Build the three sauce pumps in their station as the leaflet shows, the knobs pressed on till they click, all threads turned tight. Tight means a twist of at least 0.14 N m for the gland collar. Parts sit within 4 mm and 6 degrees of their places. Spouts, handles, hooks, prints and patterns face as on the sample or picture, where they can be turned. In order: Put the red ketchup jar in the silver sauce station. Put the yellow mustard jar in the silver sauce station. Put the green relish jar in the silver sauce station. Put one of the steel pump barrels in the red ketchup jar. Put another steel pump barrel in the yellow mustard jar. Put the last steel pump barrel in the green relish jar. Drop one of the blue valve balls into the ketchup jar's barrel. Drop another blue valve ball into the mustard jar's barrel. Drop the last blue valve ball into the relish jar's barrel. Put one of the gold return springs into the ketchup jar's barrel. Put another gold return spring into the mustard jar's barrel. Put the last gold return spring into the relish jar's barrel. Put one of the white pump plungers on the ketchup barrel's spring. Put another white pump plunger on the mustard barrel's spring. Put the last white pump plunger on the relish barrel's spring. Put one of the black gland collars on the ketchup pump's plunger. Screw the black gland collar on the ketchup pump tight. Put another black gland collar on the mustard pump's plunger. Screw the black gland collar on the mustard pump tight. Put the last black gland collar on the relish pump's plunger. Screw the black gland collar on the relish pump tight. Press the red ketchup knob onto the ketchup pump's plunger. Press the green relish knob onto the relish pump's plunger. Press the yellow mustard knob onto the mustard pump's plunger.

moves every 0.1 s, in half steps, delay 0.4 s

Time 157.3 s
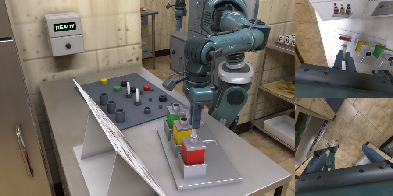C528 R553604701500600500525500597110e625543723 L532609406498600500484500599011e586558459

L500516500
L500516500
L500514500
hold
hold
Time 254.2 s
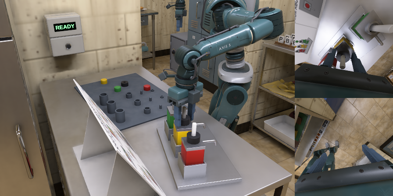C528 R553604701500600500525500597110e625542723 L528620431498600500570501571048e596549461

L500500500500502500484
hold
hold
hold
hold
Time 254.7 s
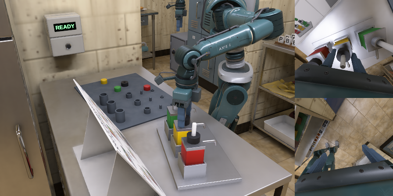C528 R553604701500600500525500597110e625542723 L528620431498600500544501590048e596550461

L500500500500500500493
L500500500500516500504
L500500500500550500500
L500500500498578499500
L500500500498588499500
L500500500498588499500
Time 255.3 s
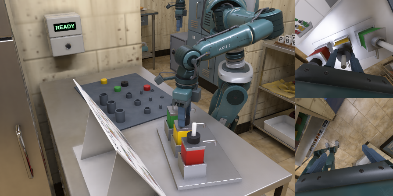C528 R553604701500600500525500597110e625542723 L528620431498600500544501590038e596550461

L502500501500588500500
L502500501500578500500
L500500500500556500500
L500500500498538499500e504510500
L502500501499530502500
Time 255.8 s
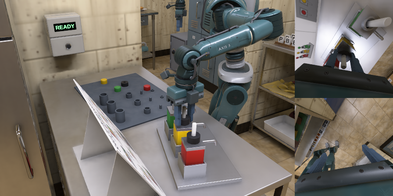C528 R553604701500600500525500597110e625542723 L528620431498600500589502545038e596550461

L502500501499530502500
L500502500500530500500
L500502500498530499500
L500502500498530499500
L500502500500530500500
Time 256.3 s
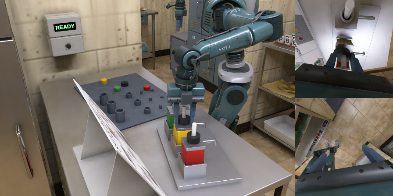C528 R553604701500600500525500597110e625542723 L528620431498600500600502497038e597551461

L500502500500530500500
L500502500500530500500
L500502500500530500500
L500502500498530499500
L502502501498530499500
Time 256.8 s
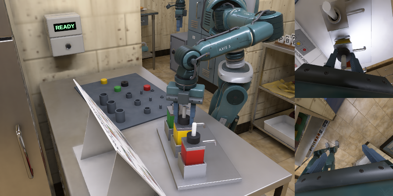C528 R553604701500600500525500597110e625542723 L528620431498600500595502469038e597552461

L502502501500526500500
L502502501500518500500
L500500500500494500500
hold
hold
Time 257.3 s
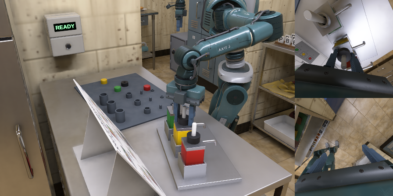C528 R553604701500600500525500597110e625542723 L528620431498600500583501445038e596552461

hold
hold
L500500500500494500500
L500500500500488500500
L500500500499490502500
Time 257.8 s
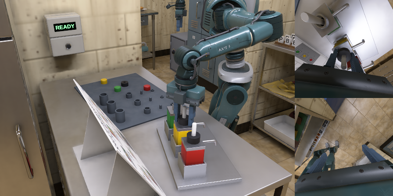C528 R553604701500600500525500597110e625542723 L528621431499600500582501443038e596551461

L500500500499496502510
hold
hold
hold
hold
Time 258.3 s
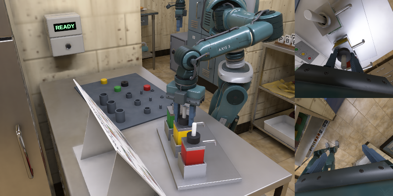C528 R553604701500600500525500597110e625542723 L528620431498600500585501448038e596551461

hold
L500476500
L499448502
L499424502
L497414505500498500510
L491426520500490500500
L482446540500480500500
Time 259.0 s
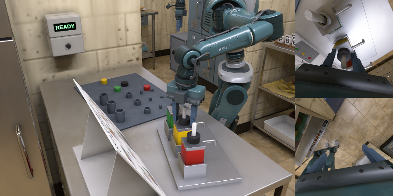C528 R553604701500600500525500597110e625542723 L528619430498600500585501448048e597551461

L471472567500466500500
L463490589502456501500
L459500601502448501500e481504496
L456504602503442499500e469510494
L456508602503436499500
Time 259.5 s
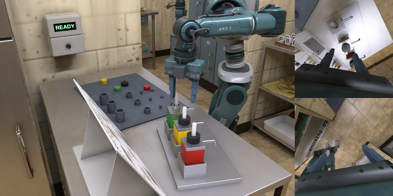C528 R553604701500600500525500597110e625542723 L527600435498600499589502454058e598548461

L456514602502432501500
L459522601500430500500
L458528598500428500500
L458532598502424501500
L459534596502422501500
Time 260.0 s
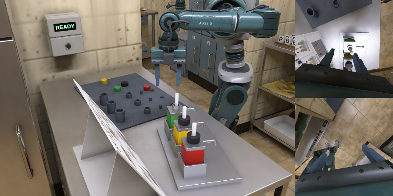C528 R553604701500600500525500597110e625542723 L516599461498600500600502501058e591548460

L459534596502422501500
L461534597502420501500
L461534597502420501500
L459534596502418501500
L458534598502418501500
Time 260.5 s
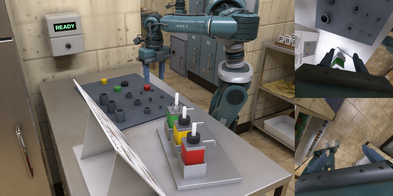C528 R553604701500600500525500597110e625542723 L505607487499600499578501563058e575552460

L458534598502420501500
L459534596502420501500e415534548
L459534596502422501500e418530555
L459534596502424501500
L461534597502426501500
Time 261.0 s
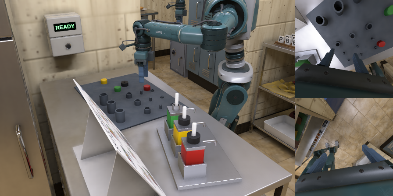C528 R553604701500600500525500597110e625542723 L494616513499600500515500599058e552561466

L461534597500428500500
L460534599500432500500
L460534599502436501500
L459534596502440501500
L461532593502446501500e457522588
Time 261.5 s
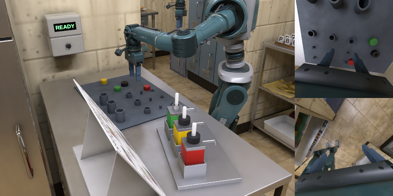C528 R553604701500600500525500597110e625542723 L483625539499600501448499585058e531570481

L463530589500452500500e464516588
L468524572502464501500e473510572
L478518552501476503500e484510553
L488510525501488503500
L495504509500496500500
